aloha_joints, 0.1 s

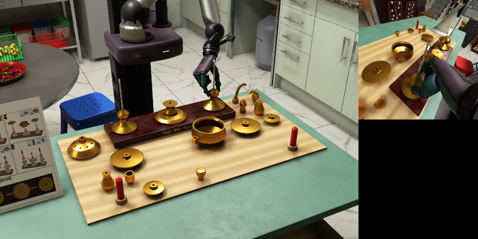R joints -90 50 -45 124 -27 24 159, 401 181 104, 40 14 -91, 34 -94 0, 24, tips 15 20 124, 15 72 125, 6 45 63, -10 43 56, -22 42 51. Torso joints 726. Base. Camera 1672 -467 809, -80 32 -50, 39 92 -3
[-1.568, 0.864, -0.788, 2.162, -0.467, 0.420, 2.773, 0.25, 0.015, 0.020, 0.124, 0.015, 0.072, 0.125, 0.006, 0.045, 0.063, -0.010, 0.043, 0.056, -0.022, 0.042, 0.051, 0.726, 0.000, 0.000, 0.000]

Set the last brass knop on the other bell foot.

[-1.627, 0.803, -0.842, 2.195, -0.441, 0.454, 2.722, 0.34, 0.015, 0.012, 0.124, 0.015, 0.080, 0.125, 0.006, 0.044, 0.068, -0.010, 0.041, 0.060, -0.022, 0.040, 0.054, 0.726, 0.000, 0.000, 0.000]
